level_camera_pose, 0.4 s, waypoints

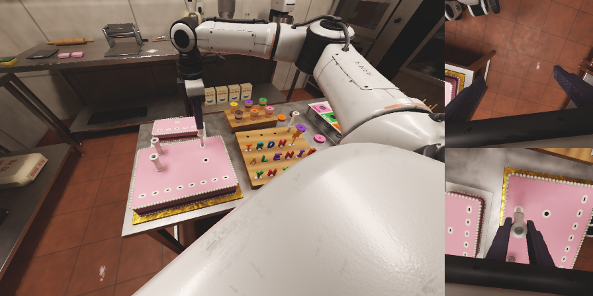R -84 348 434, 0 100 0, 24 0 -97, 27. L -462 226 -81, -1 100 0, -78 -1 -63, 128. Base. Head -39 48. Camera 553, 0 75 67, 100 0 0
R479587359500600500524500403027 L385556230499600500422499437128 B500500500 E500500

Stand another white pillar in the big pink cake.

R479598359500600500524500403023
